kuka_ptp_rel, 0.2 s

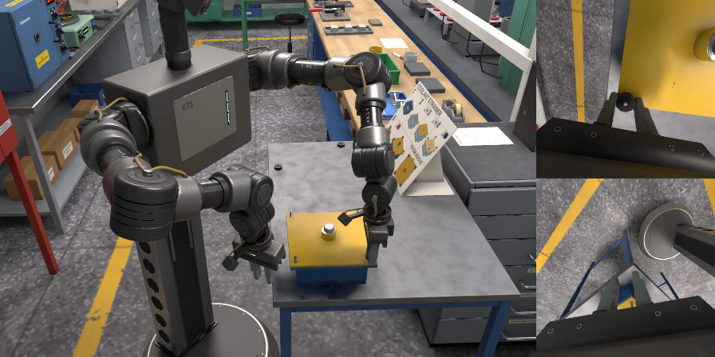R joints 100 29 -112 122 -61 0 81, 431 -153 1017, -2 17 -98, -99 -16 0, 23. L joints 102 5 -134 82 -49 17 -157, 577 121 964, 0 0 -100, -57 82 0, 30. Torso joints 841. Base. Camera 957 -778 1814, -53 66 -54, 79 61 -3

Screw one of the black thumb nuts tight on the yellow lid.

R: PTP_REL {A1 0.01, A2 -0.11, A3 0.02, A4 -0.01, A5 -0.03, A6 0.01, A7 0.10}
L: PTP_REL {A1 -1.65, A2 1.35, A3 3.89, A4 -0.73, A5 -3.97, A6 -1.65, A7 16.38}
L: GRIP(44.7)
